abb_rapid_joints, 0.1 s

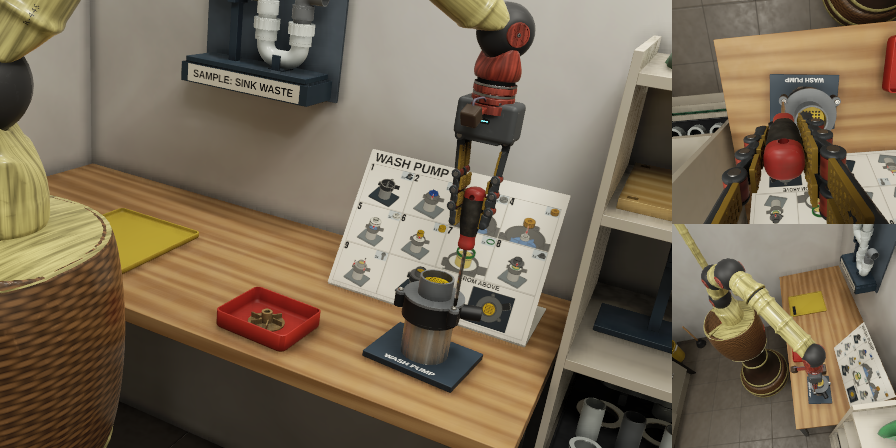R joints 53 31 22 67 0 59 -46, 454 -561 298, 0 0 -100, 12 99 0, 30. Torso joints 309. Base. Camera -635 -738 666, 88 32 -36, 38 -92 11
MoveAbsJ [53.0,31.0,22.2,67.2,-0.3,59.4,-45.8], vmax, fine, tool0;
g_MoveTo 30.3;
Set_torso [308.8];
Set_base [0.0,0.0,0.0];

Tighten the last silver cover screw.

MoveAbsJ [52.9,30.7,22.2,67.5,-0.3,59.2,-76.0], vmax, fine, tool0;
g_MoveTo 21.2;
